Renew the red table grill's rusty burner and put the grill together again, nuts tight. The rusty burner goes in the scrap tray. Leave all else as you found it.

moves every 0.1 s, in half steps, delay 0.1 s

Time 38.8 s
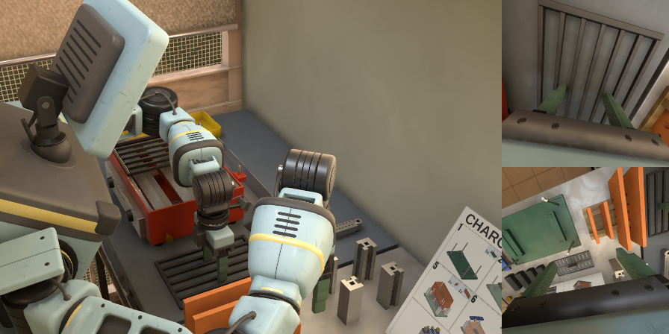C531 R523677444500600500464500593110e495656382 L483734521500600499546499411069e446668588

hold
L500484500
L500462500
L500430500
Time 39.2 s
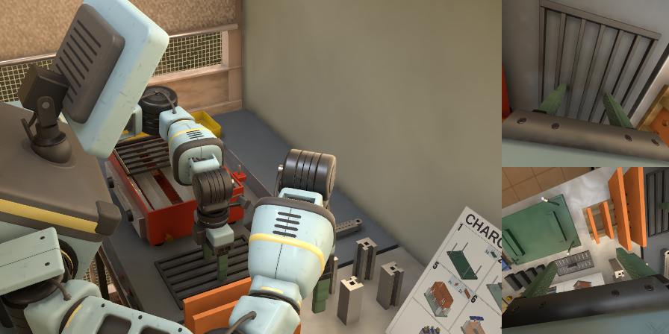C531 R523677444500600500464500593110e495656382 L483731521500600499546499411069e446667588

L498408502e498442498
L499396506502500500500e496438499
L496396513e489442507
L483416539
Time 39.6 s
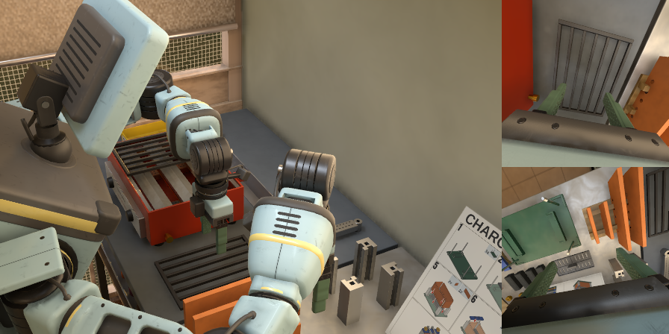C531 R523678444500600500464500593110e495656382 L482712522500600499546499411069e445657589

L470436566
L461466588
L456488596
L454498599e416502571
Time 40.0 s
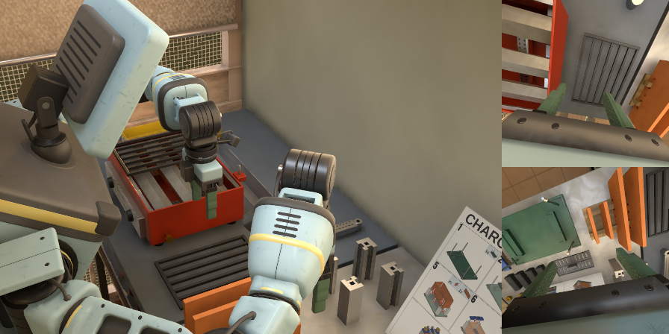C531 R523677444500600500464500593110e495656382 L476700537500600499546499411069e435651599

L456498598
L456496598
L454496599
L456496598
